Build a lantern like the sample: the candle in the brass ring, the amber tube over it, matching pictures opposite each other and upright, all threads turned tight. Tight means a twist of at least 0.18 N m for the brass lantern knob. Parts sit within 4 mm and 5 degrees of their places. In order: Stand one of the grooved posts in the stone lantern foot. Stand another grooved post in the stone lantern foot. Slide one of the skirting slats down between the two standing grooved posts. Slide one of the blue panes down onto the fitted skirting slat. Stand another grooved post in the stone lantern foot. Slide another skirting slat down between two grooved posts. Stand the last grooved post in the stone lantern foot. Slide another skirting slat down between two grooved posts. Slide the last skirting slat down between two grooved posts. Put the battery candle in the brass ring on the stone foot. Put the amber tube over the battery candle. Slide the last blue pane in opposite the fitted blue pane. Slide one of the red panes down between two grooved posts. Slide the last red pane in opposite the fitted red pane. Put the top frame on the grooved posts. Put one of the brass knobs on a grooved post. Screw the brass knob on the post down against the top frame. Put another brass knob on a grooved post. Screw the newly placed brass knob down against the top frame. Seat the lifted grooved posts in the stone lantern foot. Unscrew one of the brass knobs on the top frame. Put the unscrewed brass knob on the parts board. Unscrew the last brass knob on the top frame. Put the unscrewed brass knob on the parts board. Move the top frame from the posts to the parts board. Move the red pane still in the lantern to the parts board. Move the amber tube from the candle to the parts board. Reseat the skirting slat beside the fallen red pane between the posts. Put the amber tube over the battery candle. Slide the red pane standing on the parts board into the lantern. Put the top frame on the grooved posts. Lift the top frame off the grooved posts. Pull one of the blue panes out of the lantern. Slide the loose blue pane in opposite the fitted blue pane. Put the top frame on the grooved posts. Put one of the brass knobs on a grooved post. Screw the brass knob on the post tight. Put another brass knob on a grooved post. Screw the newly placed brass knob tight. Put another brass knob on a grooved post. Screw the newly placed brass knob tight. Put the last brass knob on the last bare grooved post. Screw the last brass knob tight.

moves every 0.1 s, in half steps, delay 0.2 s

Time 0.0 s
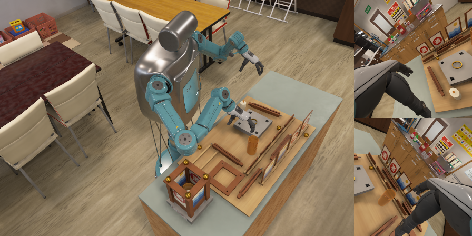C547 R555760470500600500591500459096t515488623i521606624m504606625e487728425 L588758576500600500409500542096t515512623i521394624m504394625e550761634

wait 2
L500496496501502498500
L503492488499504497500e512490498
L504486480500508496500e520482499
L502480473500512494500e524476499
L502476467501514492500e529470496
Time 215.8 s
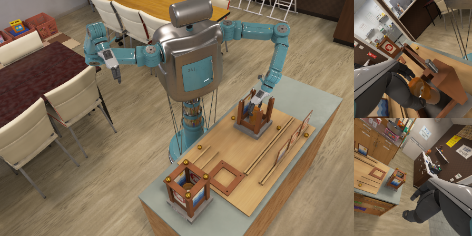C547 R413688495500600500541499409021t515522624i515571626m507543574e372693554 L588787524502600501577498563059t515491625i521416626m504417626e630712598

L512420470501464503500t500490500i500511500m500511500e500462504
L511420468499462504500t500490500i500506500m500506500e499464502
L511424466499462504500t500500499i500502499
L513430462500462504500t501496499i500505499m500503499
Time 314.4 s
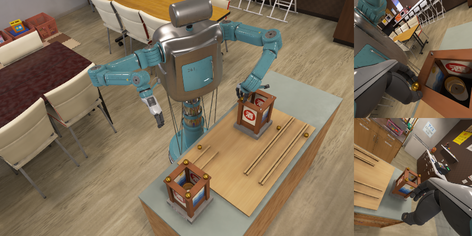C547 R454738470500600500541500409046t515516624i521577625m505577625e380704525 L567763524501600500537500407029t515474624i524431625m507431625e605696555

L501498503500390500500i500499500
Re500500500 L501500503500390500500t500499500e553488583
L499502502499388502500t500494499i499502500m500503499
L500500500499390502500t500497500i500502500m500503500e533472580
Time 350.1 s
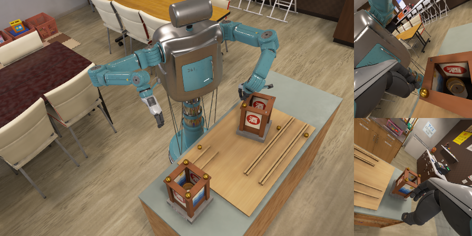C547 R454738470500600500541500409046t515516624i521577625m505577625e380705525 L567755514501600500531500405000t510450620i521454623m508441626e599693551

L498500499t503499500i500501499m499503498
L483504493500490500500t502502500i500498500m500498499e491498494
L466510487500478500500t502513501i501490501m500488500e485504488
L453522482500468500500t501522501i502480501m500482500e484510487
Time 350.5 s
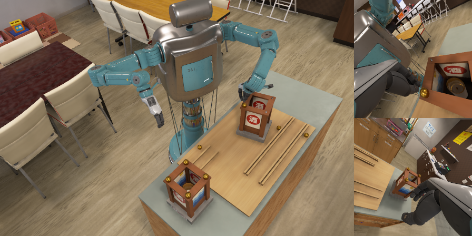C547 R454738470500600500541500409046t515516624i521577625m505577625e380705525 L567755514500600500532500405000t513457624i524450625m506447626e599693551

L449534478500464500500t501521500i501480500m500482500
L447540477500462500500t500513499i499485499
L446544479499462502500e490540487
L446542479499464502500e494544493
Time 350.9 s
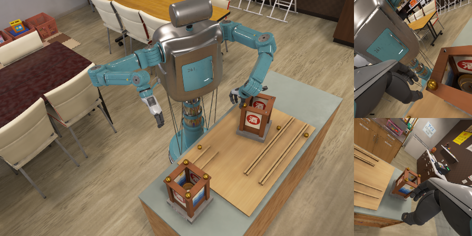C547 R454738470500600500541500409046t515516624i521577625m505577625e380704525 L557761509501600500554500416033t515477625i525431626m506428625e596695548

L447542477500462500500e493548495
L446542479500462500500e490542494
L446542479499462502500
L446542479497464501500
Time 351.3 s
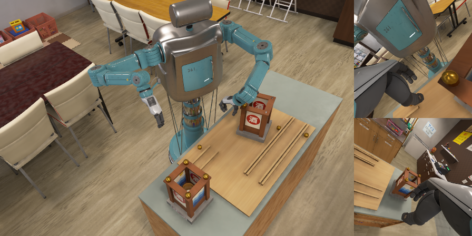C547 R454738470500600500541500409046t515516624i521577625m505577625e380705525 L545770505501600501575500434040t515481624i524426625m506425625e593705546

L447542477498464499500
L446542479500462500500
L446542479499462502500e483518493
L446542479497462501500
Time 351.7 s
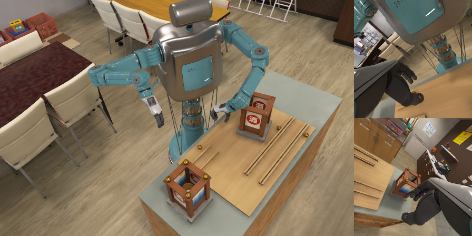C547 R454738470500600500541500409046t515516624i521577625m505577625e380704525 L534779500501600501590500457040t515481624i523426625m506425625e590711544

L447542477498462499500
L446542479500464500500
L446542479499464502500
L446544479497462501500
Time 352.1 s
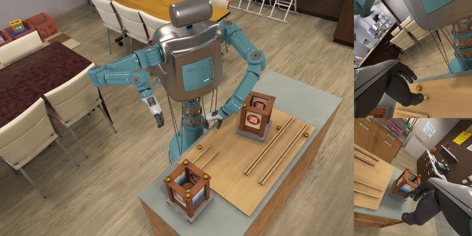C547 R454738470500600500541500409046t515516624i521577625m505577625e380705525 L522788496501600501599500484040t515481624i523426625m506425625e585716542

L446544479498462499500
L448546480500464500500e463534496
L450552478500466500500e461548502
L462558483499474502500e465556508
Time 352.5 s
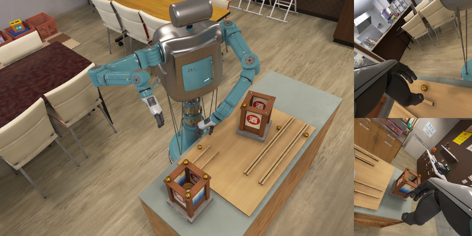C547 R454738470500600500541500409046t515516624i521577625m505577625e380705525 L510798491501600501599499511040t515481624i523426625m506425625e578720540

L478558491497484501500e472558511
L491542496498492499500e483542511
hold
hold
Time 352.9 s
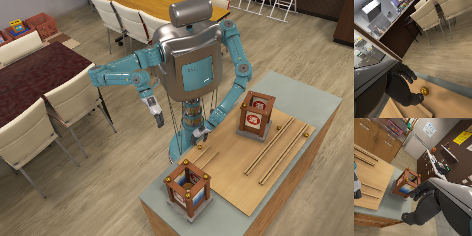C547 R454738470500600500541500409046t515516624i521577625m505577625e380705525 L503809488500600501596500527040t515481624i523426625m506425625e570732541

hold
hold
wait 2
L500520500
L500540500e482540514
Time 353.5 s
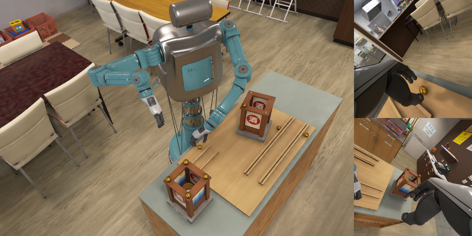C547 R454738470500600500541500409046t515516624i521577625m505577625e380705525 L503810488500600500596500528040t515481624i523426625m506425625e569734542

L499548502e476550518
L502544501e474542518
L500528500e483524511
hold
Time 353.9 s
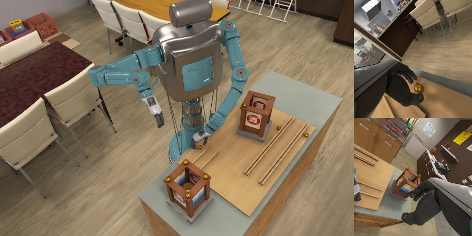C547 R454738470500600500541500409046t515516624i521577625m505577625e380705525 L503818488500600500596500528040t515481624i523426625m506425625e566740544

hold
Lt500497500i500502500m500502500
Lt500495500i500504500m500505500
hold
Lt500495500i500504500m500505500
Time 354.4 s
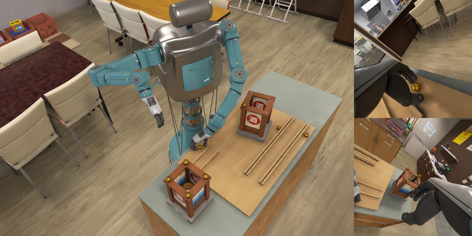C547 R454738470500600500541500409046t515516624i521577625m505577625e380705525 L503820488500600500596500528040t515481624i523426625m506426625e564743546

Lt500495500i500504500m500505500
L500502500i500504500
Lt500494500i500504500m500505500
Li500504500m500505500
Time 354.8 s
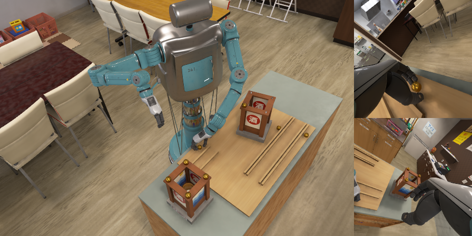C547 R455738470500600500541500409046t515516624i521577625m505577625e380705525 L503820488500600500596500528032t515479625i523431625m506432625e564743545

Lt499493499i500504500m500505500
Lt499492499i500504500m500505500
Li500504500m500505500
Lt500493500i500504500m500505500
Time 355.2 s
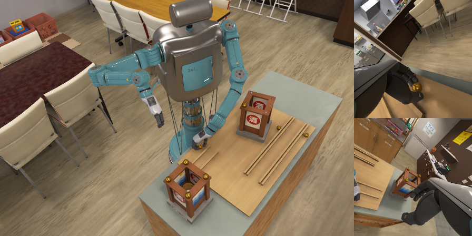C547 R454738470500600500541500409046t515516624i521577625m505577625e380705525 L504820488501600500596499528025t516477625i524436625m506438625e564743545

Lt500498500i500505500m500501500
Lt500493499i500501500m500502499
Lt501485496i499504498m500505497
Lt502478493i498507497m499508496
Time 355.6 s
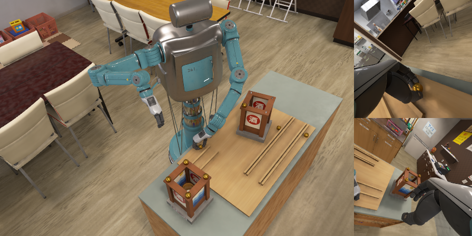C547 R454738470500600500541500409046t515516624i521577625m505577625e380705525 L503820488500600500596499528020t515475625i524440626m506442626e564743545

Lt502478493i498508497m499508496
Lt502478493i499510497m499510496
hold
hold
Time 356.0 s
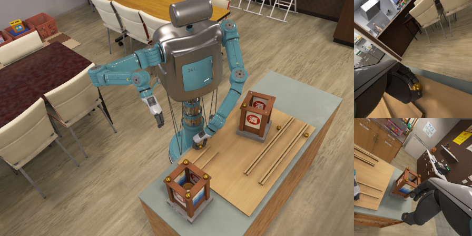C547 R455738470500600500541500409046t515516624i521577625m505577625e380705525 L504820488501600500596499528017t515472624i523439625m506442625e564743545

L499484502
L499466502e522492498
L500458500e522494500
L500462500e517498500
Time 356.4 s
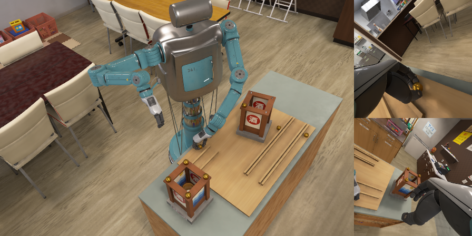C547 R454738470500600500541500409046t515516624i521577625m505577625e380705525 L503819488500600500596500528016t515472624i525439626m506443625e565743545

L498476499
Li497511496
L501498498
hold
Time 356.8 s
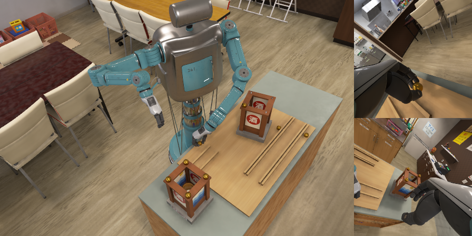C547 R454738470500600500541500409046t515516624i521577625m505577625e380705525 L503812488500600500596500528016t515472624i525439626m506443625e569742545

hold
hold
hold
L515470510500508500500
L531438521500514500500
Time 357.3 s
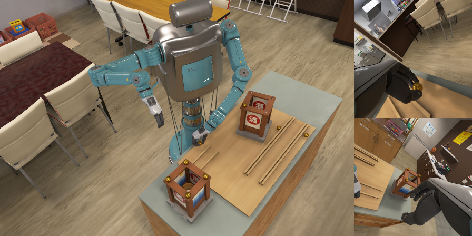C547 R454738470500600500541500409046t515516624i521577625m505577625e380705525 L503812488500600500596500528016t515472624i523439626m506443625e569742545

L545418528500518500500
L551414533500522500500
L559414536500524500500t501480494m500509496e573456511
L562418539502524501500e571456517
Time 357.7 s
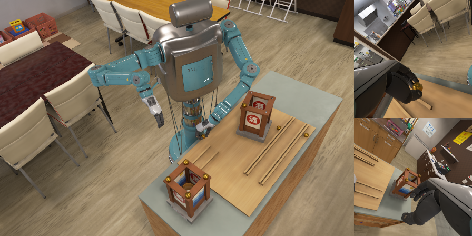C547 R455738470500600500541500409046t515516624i521577625m505577625e380705525 L510799492500600500598500518016t515472624i523439626m506443625e579737546

L567424543502522501500e570460525
L572428546502524501500
L576432547500524500500
L577440550500524500500
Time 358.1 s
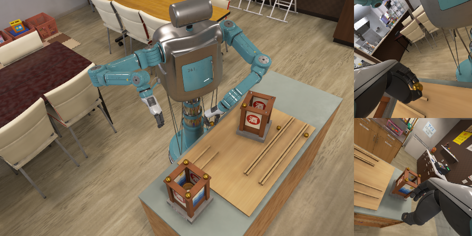C547 R454738470500600500541500409046t515516624i521577625m505577625e380705525 L522784500500600499600500503016t515472624i523439625m506443625e594728550

L581446551503522499500
L585450553503522499500e556472548
L588456554500522500500e555472552
L588462556500524500500e551478557
